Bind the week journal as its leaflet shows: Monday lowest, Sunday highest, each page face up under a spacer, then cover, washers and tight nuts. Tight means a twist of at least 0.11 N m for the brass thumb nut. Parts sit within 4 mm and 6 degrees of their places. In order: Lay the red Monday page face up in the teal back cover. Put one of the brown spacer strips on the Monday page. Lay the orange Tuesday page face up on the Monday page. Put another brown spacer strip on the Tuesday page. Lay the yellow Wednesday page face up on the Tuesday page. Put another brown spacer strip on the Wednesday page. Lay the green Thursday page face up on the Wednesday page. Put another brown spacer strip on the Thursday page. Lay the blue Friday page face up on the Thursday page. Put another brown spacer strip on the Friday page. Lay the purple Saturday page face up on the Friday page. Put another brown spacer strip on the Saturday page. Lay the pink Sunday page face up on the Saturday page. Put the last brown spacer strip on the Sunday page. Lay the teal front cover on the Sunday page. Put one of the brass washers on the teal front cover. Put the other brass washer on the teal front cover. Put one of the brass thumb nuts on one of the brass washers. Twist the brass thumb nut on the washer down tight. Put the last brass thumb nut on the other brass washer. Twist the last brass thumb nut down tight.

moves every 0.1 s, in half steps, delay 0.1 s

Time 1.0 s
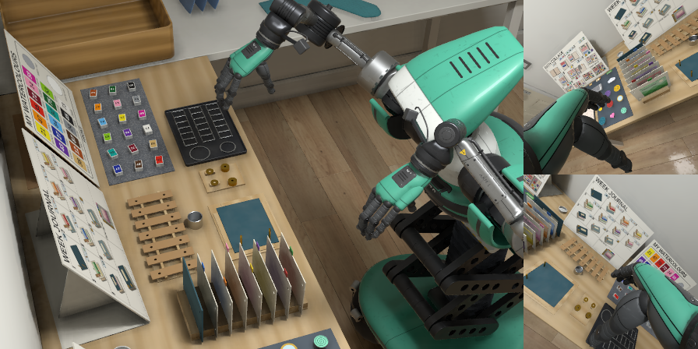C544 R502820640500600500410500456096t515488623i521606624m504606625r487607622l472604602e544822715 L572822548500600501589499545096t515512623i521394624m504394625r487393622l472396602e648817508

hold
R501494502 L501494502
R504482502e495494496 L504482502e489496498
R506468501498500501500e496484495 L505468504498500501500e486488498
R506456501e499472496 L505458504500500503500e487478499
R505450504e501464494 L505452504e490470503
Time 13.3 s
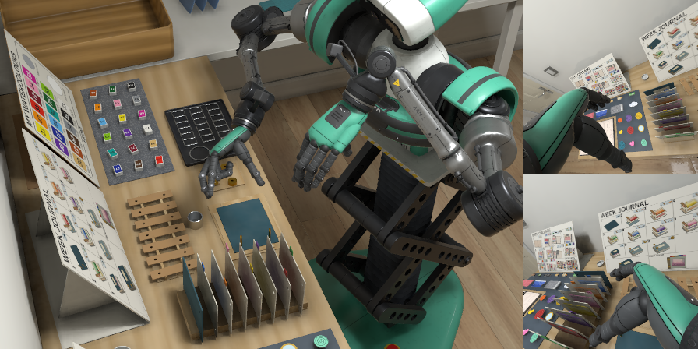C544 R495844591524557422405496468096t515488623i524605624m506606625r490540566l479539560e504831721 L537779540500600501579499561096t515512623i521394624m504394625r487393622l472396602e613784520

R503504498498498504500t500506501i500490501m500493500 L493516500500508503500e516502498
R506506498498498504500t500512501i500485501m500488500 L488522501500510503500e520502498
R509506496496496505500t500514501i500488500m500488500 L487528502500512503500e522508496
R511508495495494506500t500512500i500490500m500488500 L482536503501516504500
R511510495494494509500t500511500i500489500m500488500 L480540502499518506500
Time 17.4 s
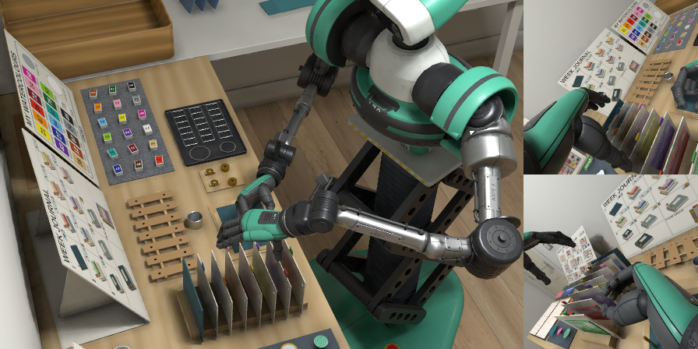C544 R510864580529521407405496469011t515533624i524559625m506560625r490540566l478539560e548862711 L505839544479598508593522471096t515512623i521394624m504394625r487393622l472396602e617816522

Re542510482
Re542508480
hold
hold
hold
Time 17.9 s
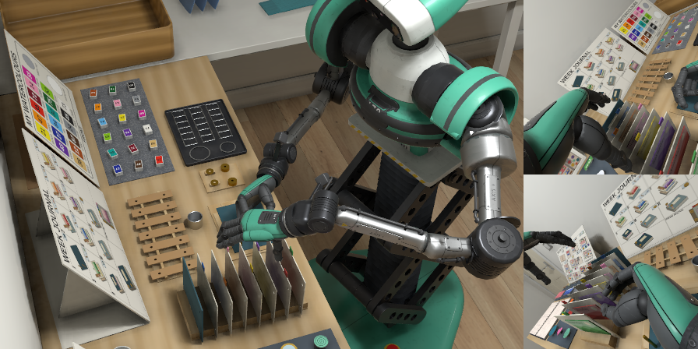C544 R510864580529521407405496469011t515533624i524559625m506560625r490540566l478539560e557864707 L505839544479598508593522471096t515512623i521394624m504394625r487393622l472396602e617816522

R507498485500498500500
R511498470501496502500
R511500465
R511504467501498502500
R512502472
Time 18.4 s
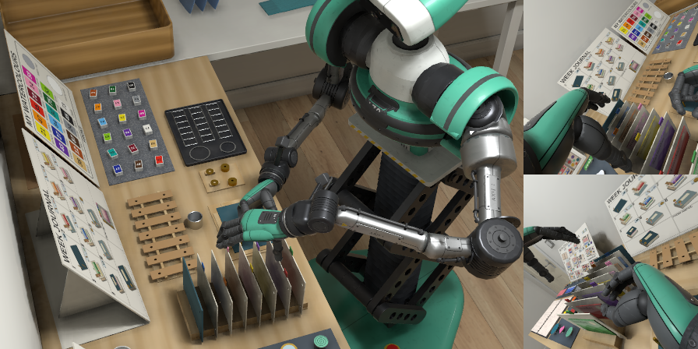C544 R511864575531521407405495468011t515533624i524559625m506560625r490540566l478539560e558866703 L505839544480598508593522471096t515512623i521394624m504394625r487393622l472396602e617816522

R508502477
R505502486
R502500496
hold
hold
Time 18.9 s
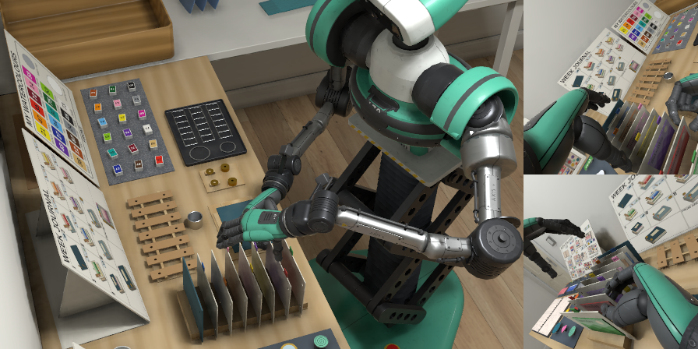C544 R513865570531522407406495467011t515533624i524559625m506560625r490540566l478539560e559867698 L505839544480598508593522471096t515512623i521394624m504394625r487393622l472396602e617816522

hold
hold
R498500501t500505500i500495500m500495500
R497500500
R497500500t500505500i500495500m500495500
Rt500504500i500494500m500495500
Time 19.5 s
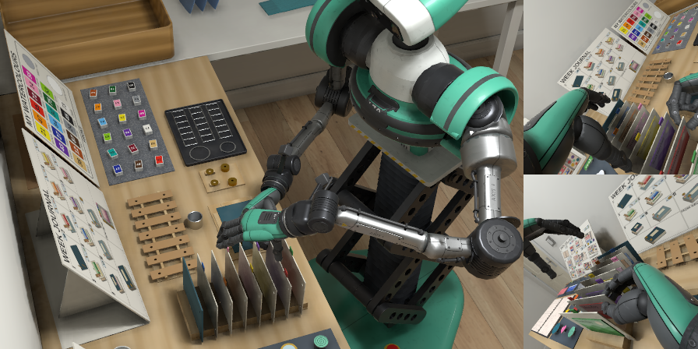C544 R513865570531522407406495467003t515537624i524556626m506556626r490540566l478539560e559867698 L505839544480598508593522471096t515512623i521394624m504394625r487393622l472396602e617816522

R499500498t500504500i500499500m500499500
R498496501t500504500
R497480510t500504498i499496498m500497498l501500499
R492460523501498502500t501511495i498491497m500493496r500500497l501500498
R481444546507496503500t502517493i497488496m499489495l501500497
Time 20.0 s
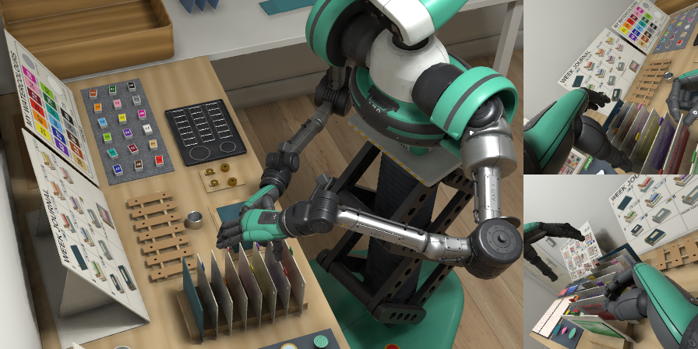C544 R512862571531522408406495467000t515540624i524554626m506554625r490540566l479539560e558867698 L505840544480598509593522471096t515512623i521394624m504394625r487393622l472396602e617816522

R470436564512494503500t502519492r500500497
R465442577512492503500m499492496r500500497l501500497
R461454585510492503500t503519492r500500497
R458470589505494504500r500500497l500500498e450442595
R458482592503496500500r500500497l500500498e458426602
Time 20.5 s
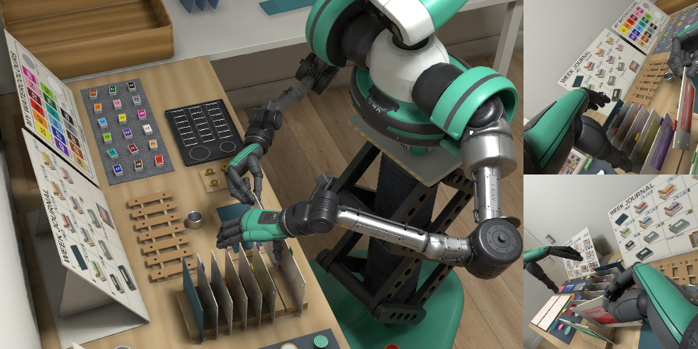C544 R504849591535532412408495461000t515540624i523552626m506552625r490540561l479539555e547861714 L505839544479597509593522471096t515512623i521394624m504394625r487393622l472396602e617816522

R457490590504498492500
R457496583507500483500r500501497l500501498
R466500559511504470500
R476506535514506458500
R479508522516508451500m500493497r499501499l500501498
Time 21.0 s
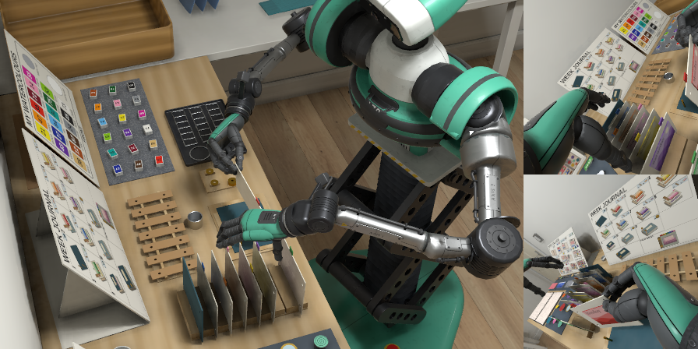C544 R495847611541532414409513462000t515541624i523552626m506552625r490541557l479540553e538842735 L505839544479598508593522471096t515512623i521394624m504394625r487393622l472396602e617816522

R481508521516508451500
R482510520516508451500
R483512517516508451500r500502499
R483518515516508451500e463480500
R487522512516508451500
